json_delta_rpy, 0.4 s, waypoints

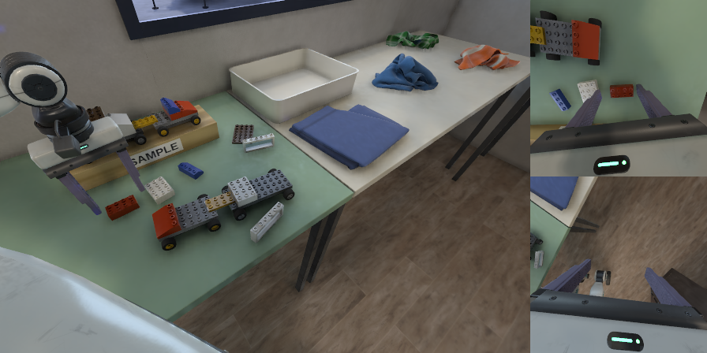R 510 -290 308, 0 0 -100, -4 -100 0, 128. L 309 459 61, 0 0 -100, -92 40 0, 83. Base. Head 24 46. Camera 143 32 464, 63 28 -73, 40 -92 0

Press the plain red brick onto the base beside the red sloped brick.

{"right": {"position": {"x": -0.3, "y": 0.7, "z": 0.5}, "rotation": {"roll": -0.2, "pitch": -0.1, "yaw": 0.0}}, "left": {"position": {"x": -0.1, "y": 15.2, "z": -12.0}, "rotation": {"roll": 0.1, "pitch": 0.0, "yaw": -5.2}}, "base": {"forward": 0.1, "left": -0.1, "turn_left": 0.0}}
